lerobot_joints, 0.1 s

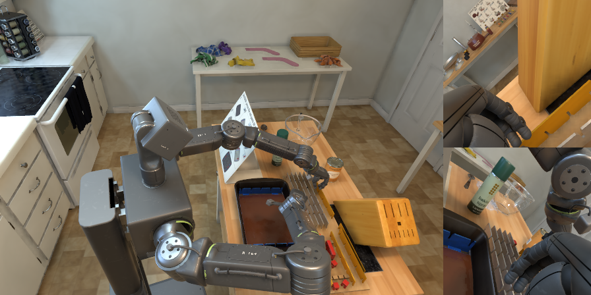R joints 110 36 -124 110 46 -23 67, 545 -30 1043, 17 21 -96, 71 65 26, 13, tips 12 27 104, 20 52 105, 5 52 105, -8 33 55, -18 33 50. L joints 91 8 -106 46 81 -45 34, 725 40 1008, 2 -1 -100, -97 22 -2, 6, tips 12 -30 104, 20 -48 105, 5 -49 105, -8 -34 56, -18 -33 50. Torso joints 778. Base. Camera 41 -575 1894, 27 72 -64, 94 -33 3
{"right_j1.pos": 109.6, "right_j2.pos": 36.1, "right_j3.pos": -123.6, "right_j4.pos": 110.3, "right_j5.pos": 45.8, "right_j6.pos": -23.0, "right_j7.pos": 67.3, "right_grip.pos": 16, "right_thumb_x.pos": 12.2, "right_thumb_y.pos": 26.7, "right_thumb_z.pos": 104.3, "right_index_x.pos": 19.8, "right_index_y.pos": 51.8, "right_index_z.pos": 105.0, "right_middle_x.pos": 5.3, "right_middle_y.pos": 51.9, "right_middle_z.pos": 105.5, "right_ring_x.pos": -7.9, "right_ring_y.pos": 33.4, "right_ring_z.pos": 55.0, "right_little_x.pos": -18.3, "right_little_y.pos": 32.9, "right_little_z.pos": 49.6, "left_j1.pos": 90.7, "left_j2.pos": 8.1, "left_j3.pos": -105.9, "left_j4.pos": 46.0, "left_j5.pos": 81.3, "left_j6.pos": -45.0, "left_j7.pos": 33.9, "left_grip.pos": 7, "left_thumb_x.pos": 12.3, "left_thumb_y.pos": -30.0, "left_thumb_z.pos": 104.3, "left_index_x.pos": 20.0, "left_index_y.pos": -48.1, "left_index_z.pos": 105.1, "left_middle_x.pos": 5.1, "left_middle_y.pos": -48.8, "left_middle_z.pos": 104.8, "left_ring_x.pos": -8.3, "left_ring_y.pos": -34.2, "left_ring_z.pos": 55.8, "left_little_x.pos": -18.1, "left_little_y.pos": -33.2, "left_little_z.pos": 50.0, "t1.pos": 777.5, "forward.pos": 0.0, "left.pos": 0.0, "turn_left.pos": 0.0}

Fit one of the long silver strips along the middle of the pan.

{"right_j1.pos": 113.0, "right_j2.pos": 43.6, "right_j3.pos": -125.7, "right_j4.pos": 114.7, "right_j5.pos": 45.7, "right_j6.pos": -30.7, "right_j7.pos": 71.2, "right_grip.pos": 16, "right_thumb_x.pos": 12.3, "right_thumb_y.pos": 26.2, "right_thumb_z.pos": 103.7, "right_index_x.pos": 20.3, "right_index_y.pos": 52.2, "right_index_z.pos": 105.3, "right_middle_x.pos": 5.3, "right_middle_y.pos": 51.8, "right_middle_z.pos": 105.5, "right_ring_x.pos": -7.9, "right_ring_y.pos": 33.4, "right_ring_z.pos": 55.1, "right_little_x.pos": -18.1, "right_little_y.pos": 32.9, "right_little_z.pos": 48.9, "left_j1.pos": 86.5, "left_j2.pos": 4.6, "left_j3.pos": -105.7, "left_j4.pos": 39.1, "left_j5.pos": 82.3, "left_j6.pos": -43.6, "left_j7.pos": 30.3, "left_grip.pos": 8, "left_thumb_x.pos": 12.3, "left_thumb_y.pos": -29.8, "left_thumb_z.pos": 104.3, "left_index_x.pos": 20.0, "left_index_y.pos": -48.3, "left_index_z.pos": 105.1, "left_middle_x.pos": 5.0, "left_middle_y.pos": -49.0, "left_middle_z.pos": 105.0, "left_ring_x.pos": -8.3, "left_ring_y.pos": -34.2, "left_ring_z.pos": 55.9, "left_little_x.pos": -17.9, "left_little_y.pos": -33.2, "left_little_z.pos": 50.1, "t1.pos": 777.7, "forward.pos": 0.1, "left.pos": -0.1, "turn_left.pos": 0.0}
